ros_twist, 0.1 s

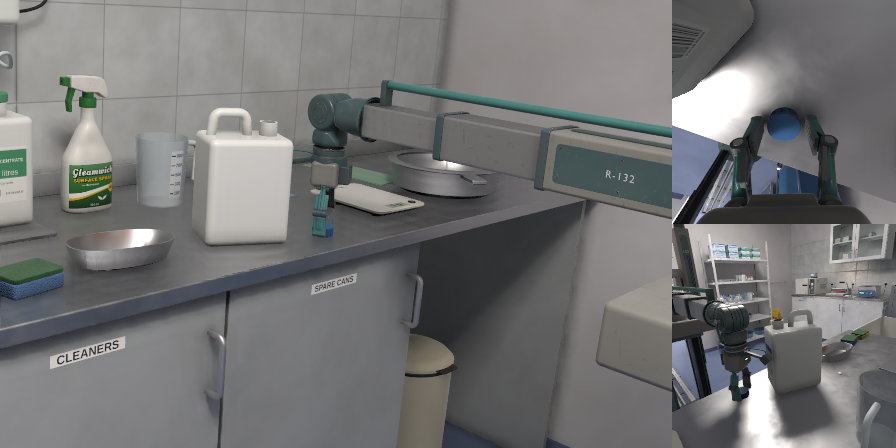R 845 -6 18, -1 0 -100, 51 -86 0, 54. Camera -310 1280 498, 63 -73 -26, -73 -67 9

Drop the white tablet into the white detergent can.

twist: {linear: {x: 0.022, y: -0.006, z: 0.120}, angular: {x: 0.00, y: 0.00, z: 0.00}}
gripper: {position: 0.054}
